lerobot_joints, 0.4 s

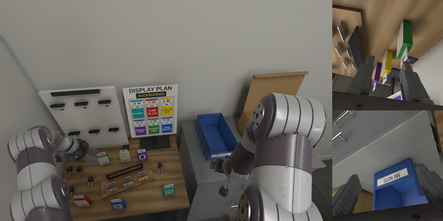R joints 24 3 41 131 -1 -24 0, 339 -312 974, 43 -19 -88, 40 92 0, 94. L joints 25 74 -6 71 -144 -55 50, 546 299 881, 8 -50 -86, 98 18 -1, 44. Torso joints 768. Base. Camera 25 -10 1649, 73 -10 -68, -14 -99 0
{"right_j1.pos": 24.3, "right_j2.pos": 3.3, "right_j3.pos": 41.0, "right_j4.pos": 131.4, "right_j5.pos": -0.7, "right_j6.pos": -23.6, "right_j7.pos": 0.2, "right_grip.pos": 100, "left_j1.pos": 25.3, "left_j2.pos": 74.4, "left_j3.pos": -5.8, "left_j4.pos": 71.1, "left_j5.pos": -143.7, "left_j6.pos": -55.2, "left_j7.pos": 50.1, "left_grip.pos": 47, "t1.pos": 767.8, "forward.pos": 0.0, "left.pos": 0.0, "turn_left.pos": 0.0}

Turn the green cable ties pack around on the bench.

{"right_j1.pos": 24.2, "right_j2.pos": 3.3, "right_j3.pos": 41.0, "right_j4.pos": 131.4, "right_j5.pos": -0.5, "right_j6.pos": -23.6, "right_j7.pos": 0.0, "right_grip.pos": 100, "left_j1.pos": 26.7, "left_j2.pos": 78.1, "left_j3.pos": -7.0, "left_j4.pos": 65.4, "left_j5.pos": -145.5, "left_j6.pos": -57.9, "left_j7.pos": 51.7, "left_grip.pos": 47, "t1.pos": 767.9, "forward.pos": 0.0, "left.pos": -0.1, "turn_left.pos": 0.0}
